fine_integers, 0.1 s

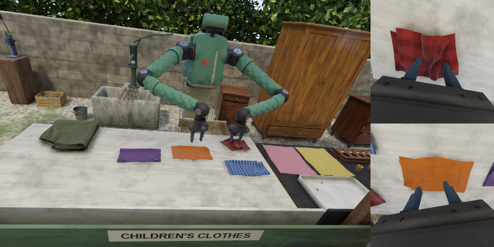R 871 -168 912, 0 0 -100, 30 -95 0, 54. L 752 146 846, 1 0 -100, 3 -100 0, 53. Base. Camera 1838 -406 1565, -86 14 -48, 9 99 12
87053,-16791,91177,31048,4755,45,5371,75168,14589,84555,31384,520,183,5324,0,0,0

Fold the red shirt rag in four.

86945,-15859,91659,30577,7107,27,5371,75056,14619,85128,31457,519,309,5324,-11,-6,-1
